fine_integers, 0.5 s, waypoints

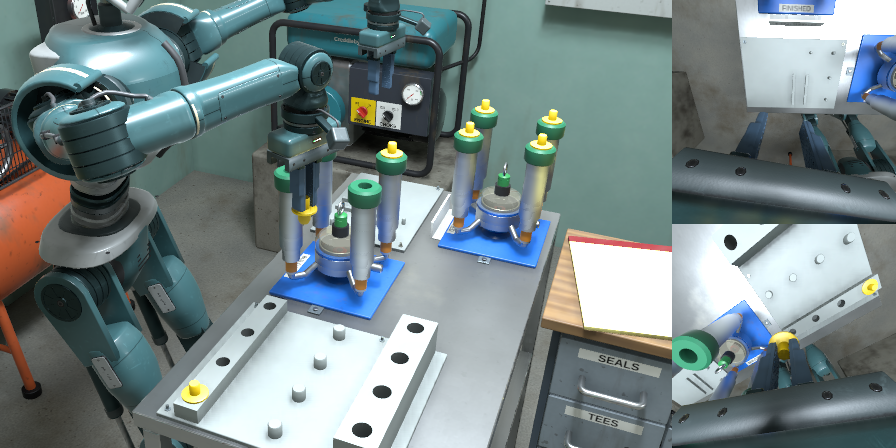R 430 -235 255, -1 0 -100, -52 -85 0, 14. L 479 271 272, 1 -1 -100, -40 -92 0, 42. Base. Camera 650 -1209 783, -15 86 -49, 98 18 2
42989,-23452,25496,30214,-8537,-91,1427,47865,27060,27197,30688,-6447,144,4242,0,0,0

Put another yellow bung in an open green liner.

49689,-14747,29648,30195,-8681,35,26,47864,27067,27212,30677,-6445,139,4241,4,0,0
